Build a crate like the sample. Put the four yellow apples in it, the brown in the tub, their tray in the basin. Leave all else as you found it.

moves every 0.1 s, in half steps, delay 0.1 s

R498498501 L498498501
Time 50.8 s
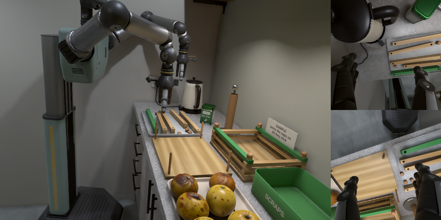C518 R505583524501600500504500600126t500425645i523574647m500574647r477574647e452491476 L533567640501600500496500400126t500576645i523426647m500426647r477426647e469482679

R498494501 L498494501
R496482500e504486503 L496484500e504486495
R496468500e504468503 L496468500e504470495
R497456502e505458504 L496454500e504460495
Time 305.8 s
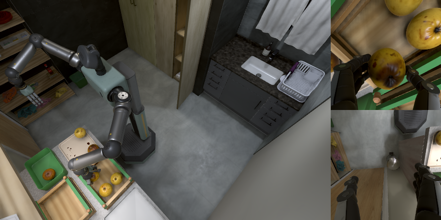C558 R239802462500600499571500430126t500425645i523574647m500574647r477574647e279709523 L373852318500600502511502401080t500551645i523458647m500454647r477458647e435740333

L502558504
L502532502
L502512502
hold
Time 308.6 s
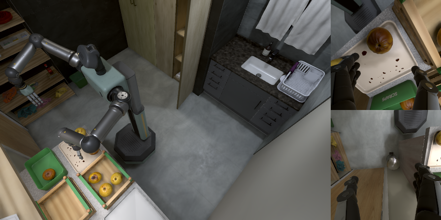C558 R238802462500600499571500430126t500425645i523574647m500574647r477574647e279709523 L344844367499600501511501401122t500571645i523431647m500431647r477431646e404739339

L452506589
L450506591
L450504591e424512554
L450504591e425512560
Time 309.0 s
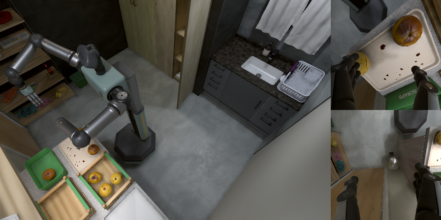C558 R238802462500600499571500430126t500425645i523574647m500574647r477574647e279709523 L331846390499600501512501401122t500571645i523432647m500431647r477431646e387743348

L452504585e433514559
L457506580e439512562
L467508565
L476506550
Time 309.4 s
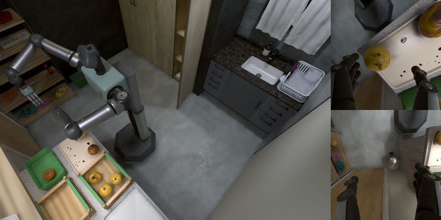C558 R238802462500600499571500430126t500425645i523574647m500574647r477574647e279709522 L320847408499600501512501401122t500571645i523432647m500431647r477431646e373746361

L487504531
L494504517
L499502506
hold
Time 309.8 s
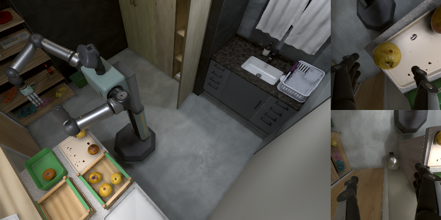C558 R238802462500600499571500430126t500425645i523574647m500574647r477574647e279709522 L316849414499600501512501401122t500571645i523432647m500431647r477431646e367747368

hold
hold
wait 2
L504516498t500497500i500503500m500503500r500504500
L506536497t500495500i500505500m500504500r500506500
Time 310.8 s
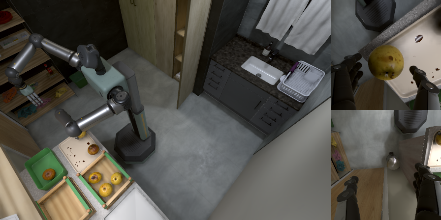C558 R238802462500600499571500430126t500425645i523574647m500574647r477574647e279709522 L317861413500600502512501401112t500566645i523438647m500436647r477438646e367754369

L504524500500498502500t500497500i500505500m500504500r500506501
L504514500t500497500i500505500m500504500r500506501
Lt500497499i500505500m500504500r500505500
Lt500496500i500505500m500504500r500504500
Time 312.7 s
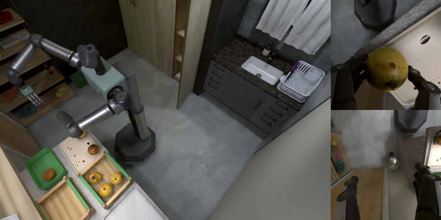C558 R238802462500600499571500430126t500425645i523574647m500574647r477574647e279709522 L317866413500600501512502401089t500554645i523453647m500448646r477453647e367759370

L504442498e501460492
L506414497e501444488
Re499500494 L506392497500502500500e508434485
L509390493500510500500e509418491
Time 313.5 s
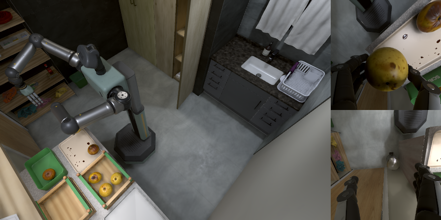C558 R238803462500600499571500430126t500425645i523574647m500574647r477574647e279709522 L320835411500600501500501400089t500555645i523453647m500448646r477453647e371734365

L547478453500538500500e542474462
L552490449500538500500e544482463
L550494449500538500500e546484463
L550498449500538500500e546486467
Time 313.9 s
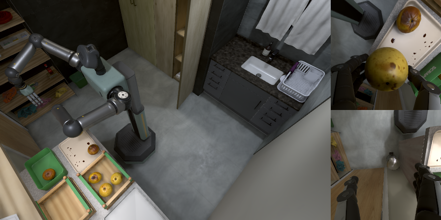C558 R238802462500600499571500430126t500425645i523574647m500574647r477574647e279709522 L329830401500600501471501404089t500555645i523453647m500448646r477453647e381728357

L550498449500538498500e548486467
L552498451500536498500e547488471
L552496451500538500500
L550496449500538500500e554500468
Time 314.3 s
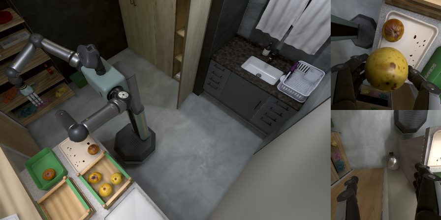C558 R238802462500600499571500430126t500425645i523574647m500574647r477574647e279709523 L339830390501600502445502416089t500555645i523453647m500448646r477453647e392725349

L552496449500538500500e556502470
L552498449500538500500e555498474
L552498449500538500500e557490478
L550496449500538500500e556490482
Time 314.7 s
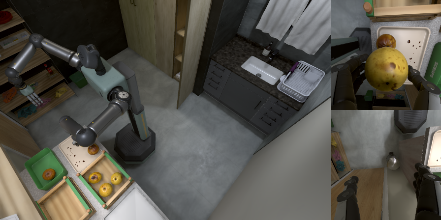C558 R238802462500600499571500430126t500425645i523574647m500574647r477574647e279709523 L350830378502600501424502435089t500555645i523453647m500448646r477453647e404724342

L550496451500538500500e556492484
L550496449500538500500e556494486
L552496449500538500500e558494488
L552498449500538500500e557496490
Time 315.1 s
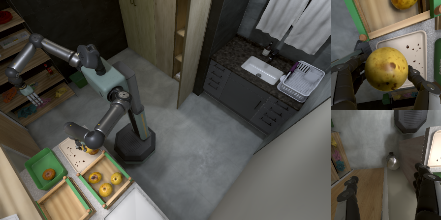C558 R238802462500600499571500430126t500425645i523574647m500574647r477574647e279709523 L360830367502600501408502460089t500555645i523453647m500448646r477453647e417722338

L550496449498540500500
L550496449498538500500
L550496449500538500500e563512491
L550498449500538500500e563514493
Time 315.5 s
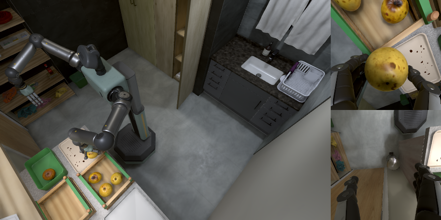C558 R239802462500600499571500430126t500425645i523574647m500574647r477574647e279709522 L371830356502600500401502488089t500555645i523453647m500448646r477453647e431722336

L550498449500538500500e561520495
L550502451500540500500e559526496
L547512453500538500500
L543530458498538500500
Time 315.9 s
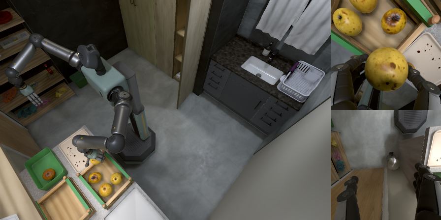C558 R239802462500600499571500430126t500425645i523574647m500574647r477574647e279709522 L381830345502600500401502517089t500555645i523453647m500448646r477453647e445726335

L532548469498534500500e523542494
L520576482500520500500e511566489
L511594493e493572489
L504598498e489574491
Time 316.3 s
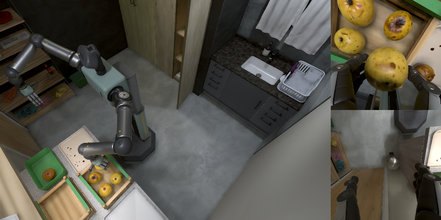C558 R239802462500600499571500430126t500425645i523574647m500574647r477574647e279709522 L388842337502600499408503539089t500554645i523453647m500448646r477453647e452736334

L502586500e483562494
L504558502e484534498
L504534504e488518499
L502512504e494508499
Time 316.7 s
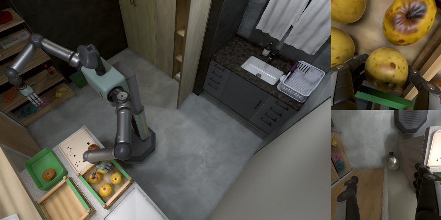C558 R239802462500600499571500430126t500425645i523574647m500574647r477574647e279709522 L389861336503600499408503539089t500554645i523453647m500448646r477453647e449749333

Le494502499
hold
hold
hold
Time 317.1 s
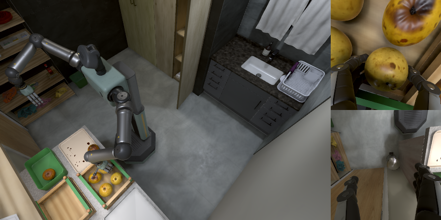C558 R239802462500600499571500430126t500425645i523574647m500574647r477574647e279709522 L389863337503600499408503539089t500554645i523453647m500448646r477453647e448750333

hold
Lt500493501i500504500m500504501r500503500
Lt500499500i500500501m500500501r500500501
Lt500501500i500499500m500499500r500499500
hold
Lt500501500i500499500m500499500r500499500
L502492500t500501500i500499500m500499500
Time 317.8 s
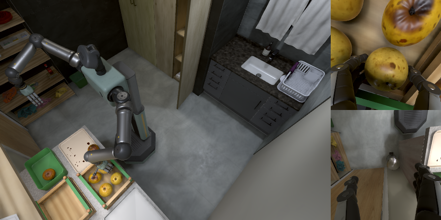C558 R239802462500600499571500430126t500425645i523574647m500574647r477574647e279709522 L389863337503600499408503539093t500556645i523451647m500446647r477452647e448749333

L502468500t500505500i500495500m500495500r500494500
L502442500i500492500m500495500r500492500
L504420502t500503500m500496500r500493499
L504406502t500499500i500496500m500499500
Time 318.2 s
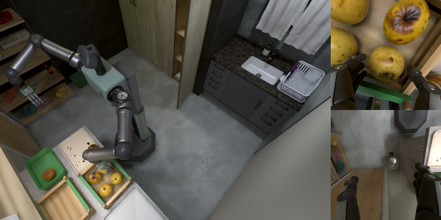C558 R239802462500600499571500430126t500425645i523574647m500574647r477574647e279709522 L389856336502600499408503539099t500559645i523447647m500443647r477447647e450747333

L502412500500502500500m500502500e513460505
L502430500
L502462500
hold
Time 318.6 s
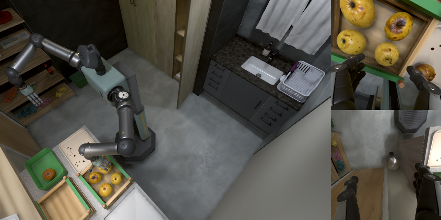C558 R239802462500600499571500430126t500425645i523574647m500574647r477574647e279709522 L389837337502600498408502540098t500558645i523444647m500443647r477443646e455739334

hold
hold
hold
hold
hold
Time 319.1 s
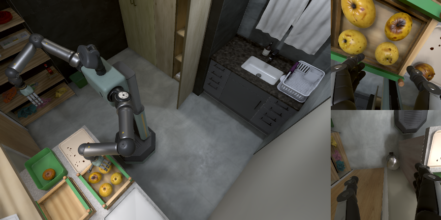C558 R239802462500600499571500430126t500425645i523574647m500574647r477574647e279709522 L389837336502600499408502540098t500558645i523444647m500443647r477443646e455738335

L502498504
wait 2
L502500500
hold
B500497500
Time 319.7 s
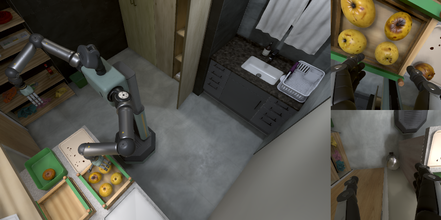C558 R239802462500600499571500430126t500425645i523574647m500574647r477574647e279709522 L389837337502600499408503540098t500558645i523444647m500443647r477443646e455738334

B500486500
B500471500
B500458500
B500449500
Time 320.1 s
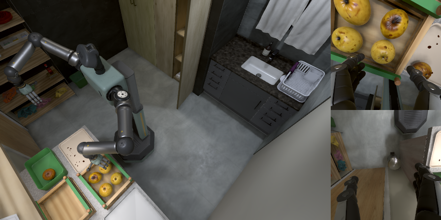C558 R234801466499600500571501430126t500425645i523574647m500574647r477574647e274709526 L385838341502600499408502540098t500558645i523444647m500443647r477443646e451739339

B500445500
B500448500
B500456500
L511502493 B500468500
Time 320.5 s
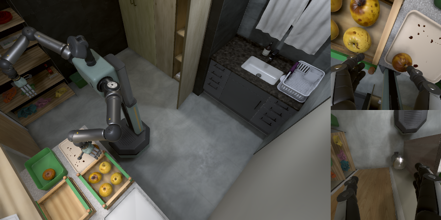C558 R215803485500600499571499430126t500425645i523574647m500574647r477574647e258709542 L366837360503600498408503540098t500558645i523444647m500443647r477443646e435738354

B500484500
hold
hold
hold
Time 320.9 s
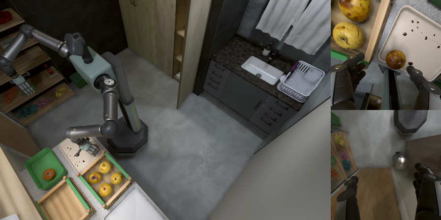C558 R212802488500600499571500430126t500425645i523574647m500574647r477574647e252709548 L362837363502600499408503540098t500558645i523444647m500443647r477443646e429739361

hold
hold
hold
hold
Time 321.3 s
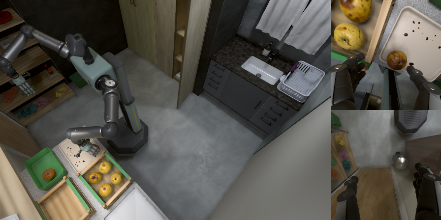C558 R212802488500600499571500430126t500425645i523574647m500574647r477574647e252709548 L362837363502600499408502540098t500558645i523444647m500443647r477443646e429738360

hold
hold
L497512512t500502500i500498500m500498500r500498500
L489524527t500505500i500494500m500495500r500494500
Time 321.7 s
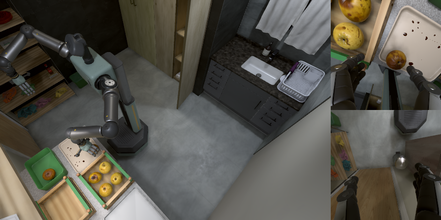C558 R212802488500600499571500430126t500425645i523574647m500574647r477574647e252709549 L362837363502600499408502540098t500558645i523444647m500443647r477443646e429738361

L482534540t500508500i500492500m500492500r500492500
L477540548m500494500
L479538542
L486532533500498502500
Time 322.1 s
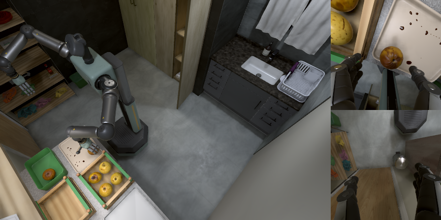C558 R212802488500600499571500430126t500425645i523574647m500574647r477574647e252709548 L358845371502600499408503540112t500565645i523436647m500436647r477436646e422741359

L494522521
L499510510
L502504504
hold
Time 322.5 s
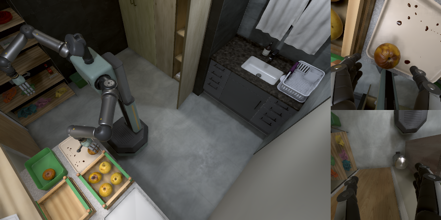C558 R212802488500600499571500430126t500425645i523574647m500574647r477574647e252709549 L356850375502600498408502539113t500567645i523436647m500436647r477436646e417744359

hold
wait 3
L500498500
hold
hold
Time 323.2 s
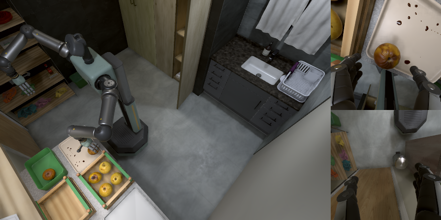C558 R212802488500600499571500430126t500425645i523574647m500574647r477574647e252709548 L356850375502600499408502539113t500567645i523436647m500436647r477436646e417744359

hold
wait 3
L502518502t500495500i500502499m500503499r500504500
L500538502t500494500i500504499m500504499r500505500
L500552500t500494500m500504500r500505500
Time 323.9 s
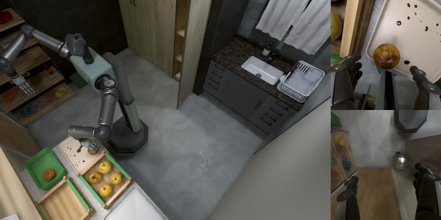C558 R212802488500600499571500430126t500425645i523574647m500574647r477574647e252709548 L355851375502600499408502539112t500566645i523436647m500436647r477436646e417745358

L500556500i500505500m500506500r500505500e476522499
L500552500500498500500t500498500i500506500m500506500r500506500e478522500
L500540500t500498500i500506500r500506500
L502524502t500498500i500506500m500506500r500506500
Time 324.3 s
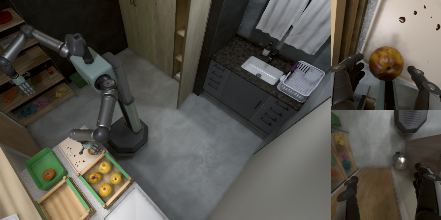C558 R212802488500600499571500430126t500425645i523574647m500574647r477574647e252709548 L355863375502600499408503539100t500561645i523442646m500443646r477443646e412750358

L504512502t500497500i500506500m500506500r500506500
Lt500497500i500506500m500506500r500506500
Lt500496500i500506500m500501500r500506500
Lt500495500i500506500r500506500
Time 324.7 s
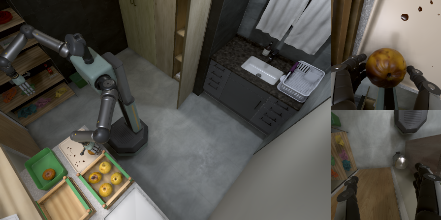C558 R212802488500600499571500430126t500425645i523574647m500574647r477574647e252709549 L355867375502600499408503538092t500558645i523449646m500448646r477449646e412753358

Lt500495500i500506500r500506500
Lt500495500i500506500r500506500
Lt500498500i500501500m500502500r500501500
Lt500494500i500503500m500504500r500503500
Lt500490500i500505500m500506500r500505500
L502494500t500487501i500506500m500507501r500507500
L500472500i500507500
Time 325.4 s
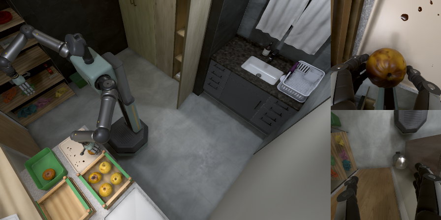C558 R212802488500600499571500430126t500425645i523574647m500574647r477574647e252709548 L355867375502600499408502538089t500555645i523454646m500448646r477454646e412753358

L498444500t500486501i500508500m500508501r500509500
L498416498t500486500
L498396498i500508500m500508500
L494402497502490502500
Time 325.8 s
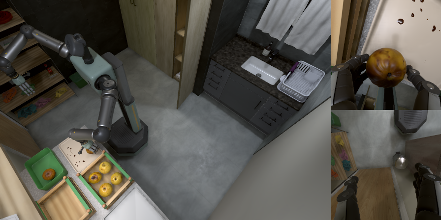C558 R212802488500600499571500430126t500425645i523574647m500574647r477574647e252709549 L354856375502600499408502538087t500554645i523455646m500450647r477455647e415747358

L487418495502478504500e512458503
L473440491501470506500
L461456488503466506500
L451474485503464506500
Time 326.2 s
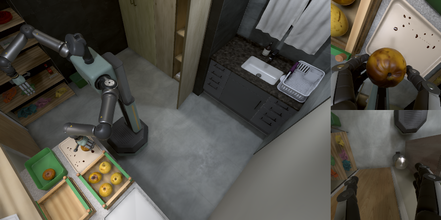C558 R212802488500600499571500430126t500425645i523574647m500574647r477574647e252709548 L351838373498600499403499525086t500554645i523455647m500450647r477455647e418739359

L443486484501462508500
L441494484501462508500
L443496484501464508500
L445496484501464508500
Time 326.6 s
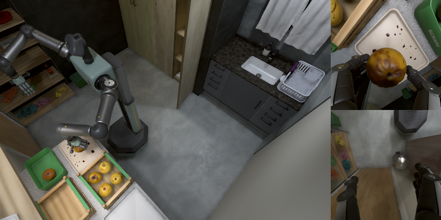C558 R212802488500600499571500430126t500425645i523574647m500574647r477574647e252709548 L338835369493600500400493496086t500554645i523455647m500450647r477455647e412739359

L443496484501462508500
L441496484501464508500
L443498484501464508500
L443498484503464510500
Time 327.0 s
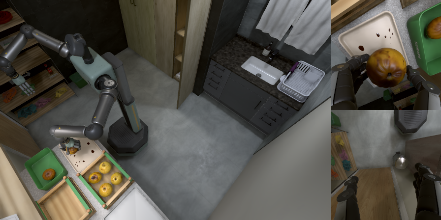C558 R212802488500600499571500430126t500425645i523574647m500574647r477574647e252709549 L325835366488599499406488469086t500554645i523455647m500450647r477455647e404740359

L443496484501464510500e459504506
L445496484501462508500
L443496484501464508500
L443498484501464508500
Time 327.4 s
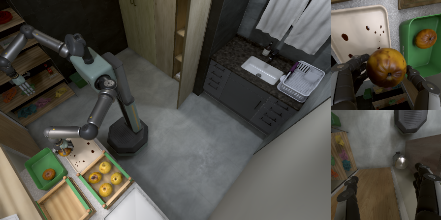C558 R212802488500600499571500430126t500425645i523574647m500574647r477574647e252709549 L312835362482598496419483444086t500554645i523455647m500450647r477455647e396742360

L441496484501464510500
L443496484501462508500
L445496484501464508500
L443496484501464508500
